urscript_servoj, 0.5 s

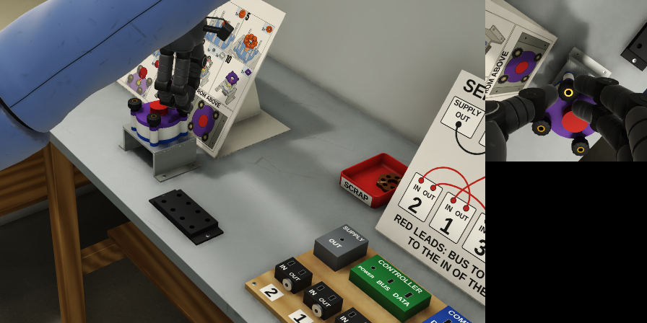R joints 128 25 -118 118 -65 24 -23, 649 -57 135, 0 0 -100, -91 -41 -1, 15, tips 0 -20 177, 15 17 178, -15 18 178. Torso joints 546. Camera -158 -977 832, 60 57 -56, 71 -70 5
servoj([2.2264, 0.4330, -2.0577, 2.0608, -1.1292, 0.4247, -0.4092])
rq_move(230)
set_thumb([0.000, -0.020, 0.177])
set_index([0.015, 0.017, 0.178])
set_middle([-0.015, 0.018, 0.178])
set_torso([0.546])

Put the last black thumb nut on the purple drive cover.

servoj([2.2036, 0.4432, -2.0317, 2.0572, -1.1569, 0.4164, -0.1065])
rq_move(245)
set_thumb([0.000, -0.014, 0.175])
set_index([0.015, 0.013, 0.177])
set_middle([-0.015, 0.014, 0.177])
